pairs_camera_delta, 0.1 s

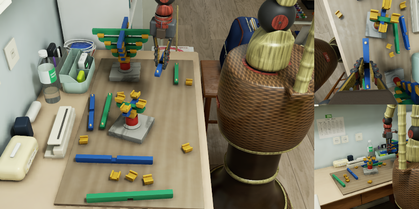R 17 -167 1398, -4 78 62, -98 -16 14, 17. Camera 955, 0 -79 -61

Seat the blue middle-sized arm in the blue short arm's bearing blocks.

position x=-25 y=+25 z=-41 rotation rx=-0.9 ry=+2.3 rz=+1.1 grip=-17
